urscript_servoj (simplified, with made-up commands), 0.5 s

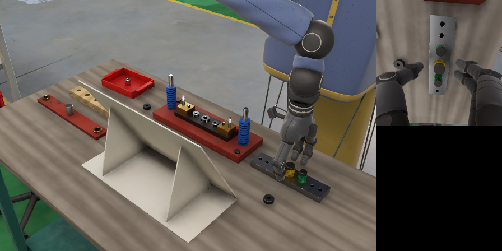R joints 112 -1 -107 110 -67 15 19, 558 210 899, 0 -1 -100, -100 -3 0, 74, tips 0 -49 177, 15 48 178, -15 47 178. Torso joints 606. Camera 1372 626 1651, -58 -57 -58, -70 72 -1
servoj([1.9539, -0.0188, -1.8648, 1.9181, -1.1696, 0.2633, 0.3260])
rq_move(130)
set_thumb([0.000, -0.049, 0.177])
set_index([0.015, 0.048, 0.178])
set_middle([-0.015, 0.047, 0.178])
set_torso([0.606])

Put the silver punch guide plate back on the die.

servoj([1.9264, -0.0301, -1.9001, 1.9155, -1.1433, 0.2244, 0.3285])
rq_move(192)
set_thumb([0.000, -0.037, 0.176])
set_index([0.015, 0.035, 0.177])
set_middle([-0.015, 0.035, 0.177])
